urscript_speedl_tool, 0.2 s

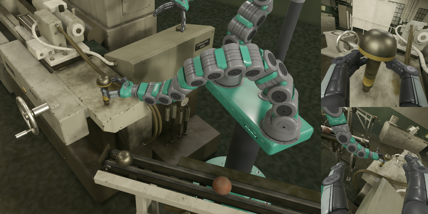R 51 708 1368, -47 35 -81, -86 -41 31, 126, tips 0 -75 146, 12 74 147, -12 74 147. L -254 944 1164, -95 7 30, 28 -18 94, 28, tips 0 24 145, 12 -20 146, -12 -23 146. Camera 1066, 1 68 73, 100 -1 0

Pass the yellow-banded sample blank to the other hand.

speedl(in_tool([0.000, 0.001, 0.009, 0.03, 0.01, -0.04]), a=5) # right
rq_move(0) # right
set_thumb([0.000, 0.012, 0.000]) # right
set_index([0.000, -0.012, 0.000]) # right
set_middle([0.000, -0.012, 0.000]) # right
speedl(in_tool([0.010, 0.002, 0.000, 0.00, 0.00, 0.00]), a=5) # left
rq_move(229) # left
set_thumb([0.000, 0.000, 0.000]) # left
set_index([0.000, 0.000, 0.000]) # left
set_middle([0.000, 0.000, 0.000]) # left
